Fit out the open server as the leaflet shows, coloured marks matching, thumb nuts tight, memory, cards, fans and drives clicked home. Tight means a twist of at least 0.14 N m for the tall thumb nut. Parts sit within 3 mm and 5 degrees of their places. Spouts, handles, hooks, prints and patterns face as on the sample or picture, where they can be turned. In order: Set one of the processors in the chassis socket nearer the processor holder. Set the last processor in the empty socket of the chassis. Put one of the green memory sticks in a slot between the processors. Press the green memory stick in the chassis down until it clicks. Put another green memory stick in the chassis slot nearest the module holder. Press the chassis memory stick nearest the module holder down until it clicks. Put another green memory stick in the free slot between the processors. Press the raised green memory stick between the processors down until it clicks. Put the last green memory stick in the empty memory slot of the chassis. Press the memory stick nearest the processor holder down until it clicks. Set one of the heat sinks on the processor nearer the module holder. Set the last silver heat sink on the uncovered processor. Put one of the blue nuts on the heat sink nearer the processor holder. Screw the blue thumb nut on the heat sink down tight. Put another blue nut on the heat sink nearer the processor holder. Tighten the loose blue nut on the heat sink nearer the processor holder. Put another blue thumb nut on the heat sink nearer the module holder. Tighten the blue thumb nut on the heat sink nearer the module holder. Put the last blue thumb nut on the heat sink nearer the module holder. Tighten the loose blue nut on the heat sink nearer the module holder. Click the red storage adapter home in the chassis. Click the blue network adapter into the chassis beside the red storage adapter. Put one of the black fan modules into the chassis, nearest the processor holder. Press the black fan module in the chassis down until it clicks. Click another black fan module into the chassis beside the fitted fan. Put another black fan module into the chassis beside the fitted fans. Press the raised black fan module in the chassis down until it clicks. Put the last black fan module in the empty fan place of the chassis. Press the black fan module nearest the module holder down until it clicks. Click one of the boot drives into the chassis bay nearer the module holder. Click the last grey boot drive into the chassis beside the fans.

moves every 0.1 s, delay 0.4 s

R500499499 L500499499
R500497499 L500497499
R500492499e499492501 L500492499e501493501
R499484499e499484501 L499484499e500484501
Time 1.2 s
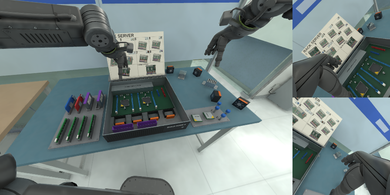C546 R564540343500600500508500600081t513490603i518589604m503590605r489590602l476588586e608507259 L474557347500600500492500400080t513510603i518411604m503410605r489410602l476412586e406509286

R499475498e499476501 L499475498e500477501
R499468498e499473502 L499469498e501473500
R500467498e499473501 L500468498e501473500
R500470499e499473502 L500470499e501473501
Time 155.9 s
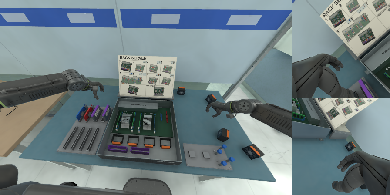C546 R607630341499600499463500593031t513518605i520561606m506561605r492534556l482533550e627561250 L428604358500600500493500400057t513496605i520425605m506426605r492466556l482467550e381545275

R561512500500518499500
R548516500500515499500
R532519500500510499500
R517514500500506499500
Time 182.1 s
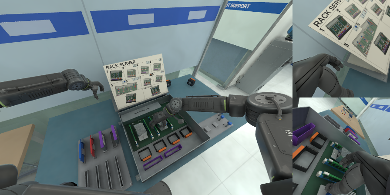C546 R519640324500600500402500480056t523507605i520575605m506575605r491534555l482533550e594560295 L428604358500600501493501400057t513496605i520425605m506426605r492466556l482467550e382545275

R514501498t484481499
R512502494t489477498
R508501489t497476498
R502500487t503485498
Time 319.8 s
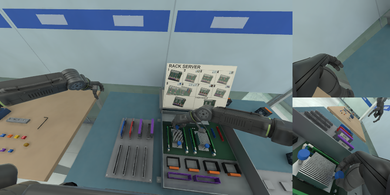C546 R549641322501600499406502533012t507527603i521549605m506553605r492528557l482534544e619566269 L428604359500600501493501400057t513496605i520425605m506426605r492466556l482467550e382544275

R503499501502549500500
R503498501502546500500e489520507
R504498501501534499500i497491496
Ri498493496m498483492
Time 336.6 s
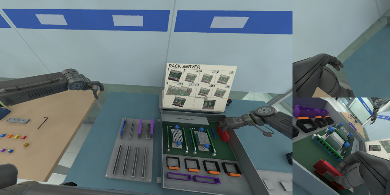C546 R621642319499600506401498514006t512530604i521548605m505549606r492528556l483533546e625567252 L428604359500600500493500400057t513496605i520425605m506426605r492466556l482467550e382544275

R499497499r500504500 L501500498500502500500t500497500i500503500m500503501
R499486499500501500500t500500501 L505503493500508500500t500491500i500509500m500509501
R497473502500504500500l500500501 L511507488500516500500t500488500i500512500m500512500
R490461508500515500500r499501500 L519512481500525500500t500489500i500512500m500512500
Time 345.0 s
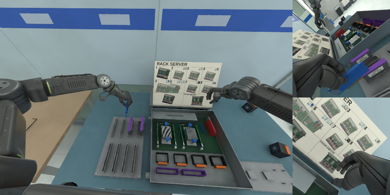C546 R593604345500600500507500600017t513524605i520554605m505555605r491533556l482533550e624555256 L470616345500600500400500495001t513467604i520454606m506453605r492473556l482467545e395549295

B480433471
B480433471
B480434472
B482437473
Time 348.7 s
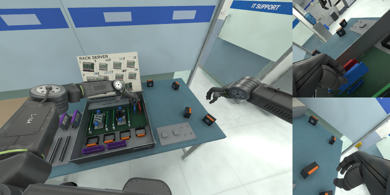C546 R592604345500600500507500600017t513524605i520554605m505555605r491533556l482533550e626555254 L478636365500600500402500480001t513467604i520454606m506453605r492473556l482467545e416563306

L496502502
L498503500501500498500
L499504499
L499504499
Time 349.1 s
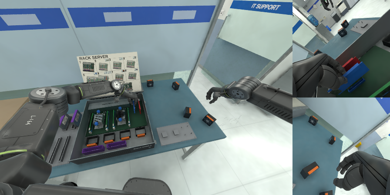C546 R592604345500600500507500600017t513524605i520554605m505555605r491533556l482533550e626555254 L476636366505600501402505479001t513467604i520454606m506453605r492473556l482467545e415565306

hold
L500500499
hold
hold
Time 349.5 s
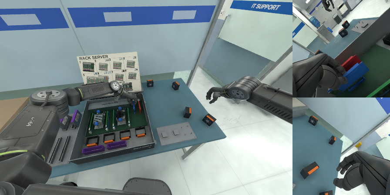C546 R592604345500600500507500600017t513524605i520554605m505555605r491533556l482533550e626555254 L476638367507600502402507480001t513467604i520454606m506453605r492473556l482467545e414567305

hold
L499502498
L499505498
L499507498
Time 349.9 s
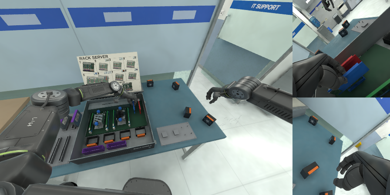C546 R592604345500600500507500600017t513524605i520554605m505555605r491533556l482533550e626555254 L476638367507600502402507480001t513467604i520454606m506453605r492473556l482467545e415567305

L499508498
L499509499
L499510499
L499511499
L499511499
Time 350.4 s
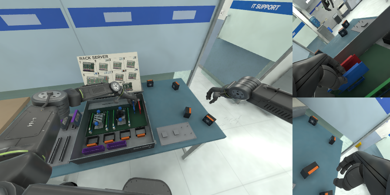C546 R592604345500600500507500600017t513524605i520554605m505555605r491533556l482533550e626555255 L476639367507600502402507480001t513467604i520454606m506453605r492473556l482467545e415568305

L499509499
hold
hold
hold
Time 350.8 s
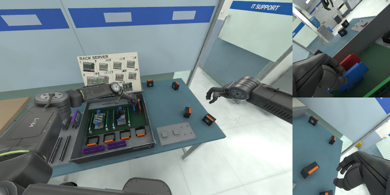C546 R592604346500600500507500600017t513524605i520554605m505555605r491533556l482533550e626556255 L476641367507600502402508480001t513467604i520454606m506453605r492473556l482467545e415569306

L499503499t506466479i496520490m498517490
L498499499500500500500t502487495i499507497m499506497
L498499499t500501500i500499500m500499500
L498499499t500501500i500499500
Lt500501500i499499500m500499500
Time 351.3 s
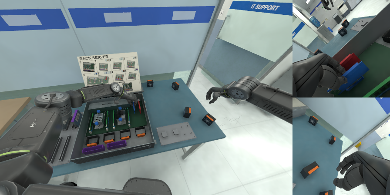C546 R592604346500600500507500600017t513524605i520554605m505555605r491533556l482533550e626556256 L476641368507600502402508479001t513467604i520454606m506453605r492473556l482467545e416570306

Lt500502500i500498500m500499500
Lt500505500i500495500m500495500r500499500l500500501
Lt500506500i500494499m500493499r500497500l500500503
Li500496499m500495500r500495499l500500504
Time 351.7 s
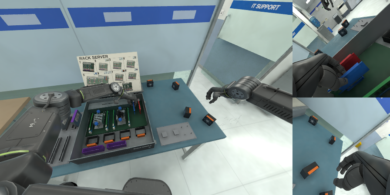C546 R592604345500600500507500600017t513524605i520554605m505555605r491533556l482533550e626555255 L476640367507600502402508480005t513469604i520451606m506451605r492473556l482467545e415569305

R499500499500499500500t500497500i500504500m500503500 L500496499i500499499m500499500
R497505501500493500500t500491500i500509500m500508500 L499485498500499500500r499497500l500500502
R493510503500485500500t500486500i500514500m500514500 L494471498500496500500e489478499
R489518506500475500500t500486500i500514500m500514500 L481458496500486501500
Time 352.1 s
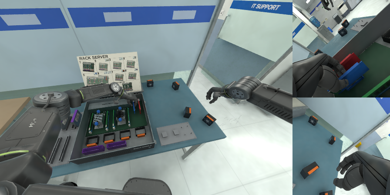C546 R592604345500600500507500600017t513524605i520554605m505555605r491533556l482533550e626555254 L475640367507600502402508479014t513473604i520447606m506446605r492472556l482467546e415569305

R486522508500468500500 L467452494500475502500r500499500
R485526509500464500500 L455454491499466502500
R484527510501462500500 L450459489499461501500
R484528510501461500500 L448465488498459500500e465459468
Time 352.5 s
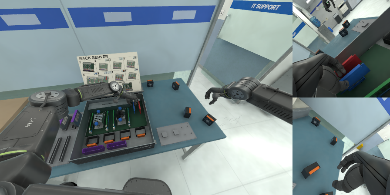C546 R592605346500600500500500600033t512517605i520562605m505563605r491533556l482533550e626556255 L475637367507600502403507478017t513476604i520446605m506445605r492467556l482467550e413566304

R484529511501460500500 L448469488497459500500e467475466
R484529511501460500500 L447472489497459501500e467494464
R483530511501461500500 L446473490497459502500e470500464
R484530510501463500500 L448474491498460502500
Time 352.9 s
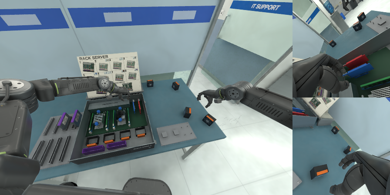C546 R587614349500600499461501592051t512508605i520571605m505572605r491533556l482533550e624559260 L462621365503600504416505446017t513476604i520446605m506445605r492466556l482467550e400549297

R486529509500466500500 L452476492498463501500
R489527506500473500500 L461480494498469501500
R492523504501480500500 L470485495498476501500
R495515501501489500500 L482491497499486501500
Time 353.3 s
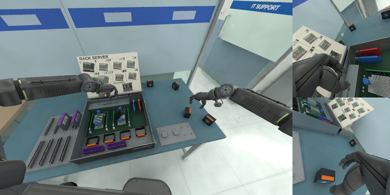C546 R582625353500600500424500565052t512507605i520571605m505572605r491533556l482533550e618566269 L444612361502600502451503413017t513476604i520446605m506445605r492466556l482467550e388543284

hold
hold
hold
hold
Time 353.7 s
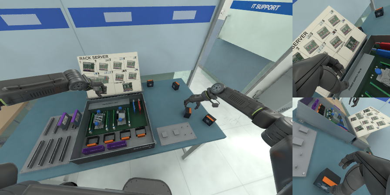C546 R578634356500600500406500535052t512507605i520571605m505572605r491533556l482533550e608573279 L430604358501600501487501401017t513476604i520446605m506445605r492466556l482467550e382543276

hold
hold
R501499499
hold
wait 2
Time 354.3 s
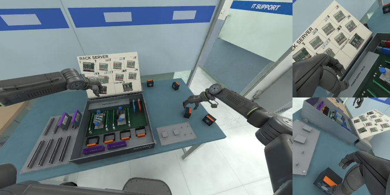C546 R577636356500600500405500531052t512507605i520571605m505572605r491533556l482533550e607574280 L428603358500600500492500400017t513476604i520446605m506445605r492466556l482467550e382543275

R501506500500499500500
R502513500
R502520500
R502521500500499499500
R501519499
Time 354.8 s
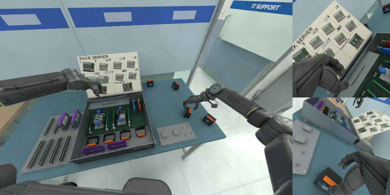C546 R577636356500600500405500531052t512507605i520571605m505572605r491533556l482533550e607574280 L428603358500600500492500400017t513476604i520446605m506445605r492466556l482467550e382543275

R500515499
R500509498
hold
hold
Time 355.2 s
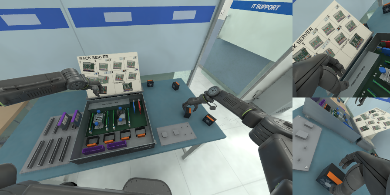C546 R578642357500600500404500529052t512507605i520571605m505572605r491533556l482533550e604576282 L428603358500600500492500400017t513476604i520446605m506445605r492466556l482467550e382543275

hold
Rt500503500i500497500m500497500
R499499499500501501500t500505500i500495500m500495500
Ri500495500m500495500
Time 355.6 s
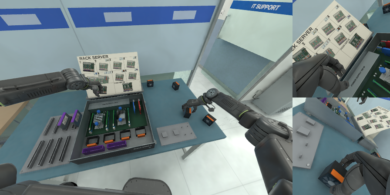C546 R578646357501600500404501529052t512507605i520571605m505572605r491533556l482533550e603579282 L428603358500600500492500400017t513476604i520446605m506445605r492466556l482467550e382543275

Rt500504500i500495500m500495500
Rt500504500i500495500m500495500
Rt500504500i500495500m500495500
Rt500504500i500495500m500495500
Rt500500499i500501500m500499500
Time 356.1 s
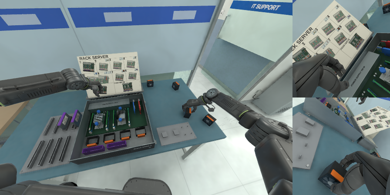C546 R578646357500600500405500530043t513512605i520566605m505567605r491533556l482533550e603579282 L428603358500600500492500400017t513476604i520446605m506445605r492466556l482467550e382543275

Rt501517496i499493499m500493498r500501498l500500499
Rt503533489i498485496m499486495r500500497l500500498
Rt505542481i498479493m499480491
Rt505540482i498479493r500500498l501500498
Rt505541482i498477493m500478491r500500498l501501498
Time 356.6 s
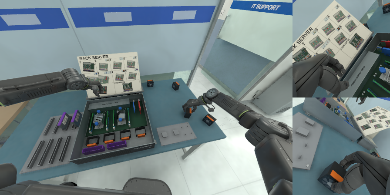C546 R578646357500600500405500530036t513514605i520562605m505562605r491533556l482533550e603579282 L428603358500600500492500400017t513476604i520446605m506445605r492466556l482467550e382543275

Rr500500498
Rt505541481r500500498l500500498
hold
Rr500500498l500500498
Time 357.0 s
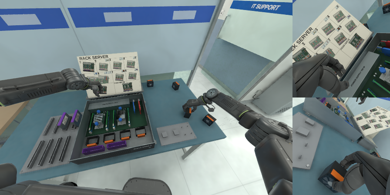C546 R578646357500600500405500530032t513517604i519562605m505562605r491533553l482533548e603579282 L428603358500600500492500400017t513476604i520446605m506445605r492466556l482467550e382543275

hold
hold
Rr500497504l500500499
hold
Rr500497504
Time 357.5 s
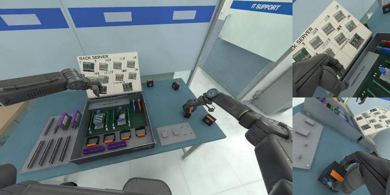C546 R578646357500600500405500530032t513517604i519561605m507561605r492533550l482534544e603579282 L428603358500600500492500400017t513476604i520446605m506445605r492466556l482467550e382543275

Rr500497504
hold
hold
hold
hold
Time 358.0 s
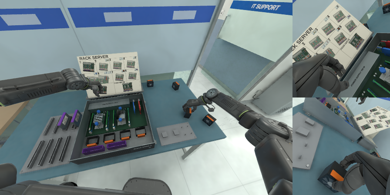C546 R578646357500600500405500530032t513517604i519561605m507561605r492530553l482534544e603579282 L428603358500600500492500400017t513476604i520446605m506445605r492466556l482467550e382543275

hold
R499486498e505490500
R498471497
R494452496501502500500
R489441493500504500500
R479438490500508500500 L500499498
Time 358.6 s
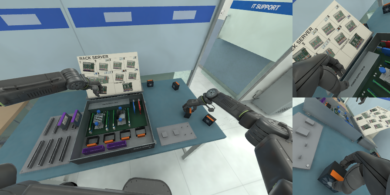C546 R578646357500600500405500530032t513517604i519561605m507561605r492528556l482534544e603579282 L428603358500600500492500400017t513476604i520446605m506445605r492466556l482467550e382543275

R469441486500511500500
R458451481500515501500e516474488
R450461478500517501500
R443473475500520501500
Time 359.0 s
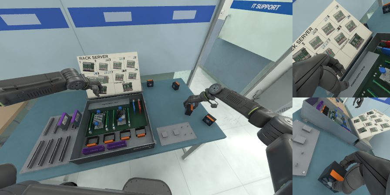C546 R576633356500600500405500532032t513517604i519561605m507561605r492528556l482534544e608571279 L428603358500600500492500400017t513476604i520446605m506445605r492466556l482467550e382543275

R439482474500521501500
R437489473500522501500
R436494472500523502500
R435497472500523502500
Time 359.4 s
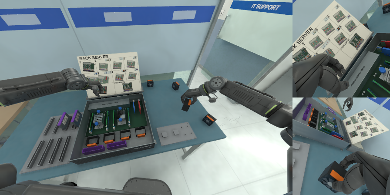C546 R563615351501600501411500546032t513517604i519561605m507561605r492528556l482534544e615562274 L428603358500600500492500400017t513476604i520446605m506445605r492466556l482467550e382543275

R436499472500523502500
R436499473500523501500
R436501473500523501500
R436505474500523501500e448513540
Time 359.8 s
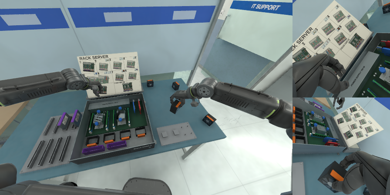C546 R542611342501600501426500567032t513517604i519561605m507561605r492528556l482534544e614559276 L428603358500600500492500400017t513476604i520446605m506445605r492466556l482467550e382543275

R438511474500522501500e440506540
R441521475500521501500e435497538
R446530476500519501500e431493533
R457541481500516501500e435491526
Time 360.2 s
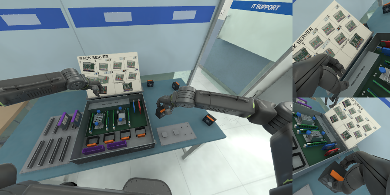C546 R520611333500600500447500585032t513517604i519561605m507561605r492528556l482534544e604562287 L428603358500600500492500400017t513476604i520446605m506445605r492466556l482467550e382543275

R469548485500512500500e445495518
R483546491e463504509
R493538495500503500500e479511503
R499523498
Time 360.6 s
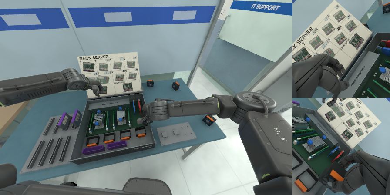C546 R499618324500600500469500595032t513517604i519561605m507561605r492528556l482534544e583563300 L428604358500600500492500400017t513476604i520446605m506445605r492466556l482467550e382543275

hold
R501502499
hold
hold
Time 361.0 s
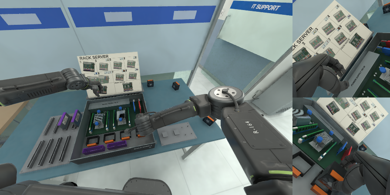C546 R491633321500600500480500598032t513517604i519561605m507561605r492528556l482534544e568563304 L428603358500600500492500400017t513476604i520446605m506445605r492466556l482467550e383543275

hold
hold
R502499499
hold
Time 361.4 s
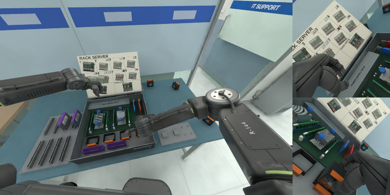C546 R491636321500600500480500598032t513517604i519561605m507561605r492528556l482534544e567565304 L428603358500600500492500400017t513476604i520446605m506445605r492466556l482467550e382543275

R502499499
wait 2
R502500500500501501500
R503502501500502501500
R503504501499502502500
